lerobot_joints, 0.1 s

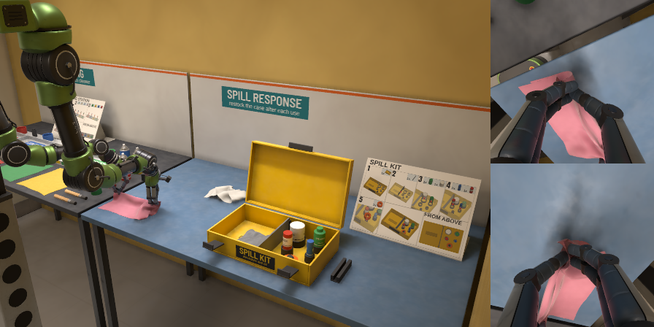R joints -9 3 82 16 -47 155, 532 -124 873, -1 0 -100, -89 -46 1, 0, tips 0 -13 145, 12 1 145, -12 3 147. L joints -13 4 80 14 -47 158, 535 98 874, -1 0 -100, 88 -48 -1, 0, tips 0 4 144, 12 0 145, -12 -6 147. Torso joints 797. Base. Camera -692 -1367 1736, 78 49 -38, 53 -85 -1
{"right_j1.pos": -9.4, "right_j2.pos": 2.8, "right_j3.pos": 81.9, "right_j4.pos": 15.7, "right_j5.pos": -47.4, "right_j6.pos": 155.4, "right_grip.pos": 0, "right_thumb_x.pos": 0.0, "right_thumb_y.pos": -13.3, "right_thumb_z.pos": 145.2, "right_index_x.pos": 11.5, "right_index_y.pos": 1.2, "right_index_z.pos": 145.3, "right_middle_x.pos": -11.5, "right_middle_y.pos": 2.7, "right_middle_z.pos": 147.1, "left_j1.pos": -12.8, "left_j2.pos": 4.3, "left_j3.pos": 80.2, "left_j4.pos": 14.0, "left_j5.pos": -47.0, "left_j6.pos": 157.9, "left_grip.pos": 0, "left_thumb_x.pos": 0.0, "left_thumb_y.pos": 4.5, "left_thumb_z.pos": 144.5, "left_index_x.pos": 11.5, "left_index_y.pos": 0.0, "left_index_z.pos": 144.7, "left_middle_x.pos": -11.5, "left_middle_y.pos": -5.7, "left_middle_z.pos": 147.5, "t1.pos": 797.5, "forward.pos": 0.0, "left.pos": 0.0, "turn_left.pos": 0.0}

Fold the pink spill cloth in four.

{"right_j1.pos": -8.8, "right_j2.pos": 8.7, "right_j3.pos": 72.6, "right_j4.pos": 16.1, "right_j5.pos": -46.2, "right_j6.pos": 155.4, "right_grip.pos": 0, "right_thumb_x.pos": 0.0, "right_thumb_y.pos": 9.0, "right_thumb_z.pos": 134.1, "right_index_x.pos": 11.5, "right_index_y.pos": -12.7, "right_index_z.pos": 137.9, "right_middle_x.pos": -11.5, "right_middle_y.pos": -15.3, "right_middle_z.pos": 137.1, "left_j1.pos": -11.9, "left_j2.pos": 10.3, "left_j3.pos": 70.6, "left_j4.pos": 15.2, "left_j5.pos": -45.7, "left_j6.pos": 156.8, "left_grip.pos": 0, "left_thumb_x.pos": 0.0, "left_thumb_y.pos": -14.7, "left_thumb_z.pos": 133.7, "left_index_x.pos": 11.5, "left_index_y.pos": 12.5, "left_index_z.pos": 137.9, "left_middle_x.pos": -11.5, "left_middle_y.pos": 12.7, "left_middle_z.pos": 138.3, "t1.pos": 797.5, "forward.pos": -0.1, "left.pos": -0.2, "turn_left.pos": 0.0}
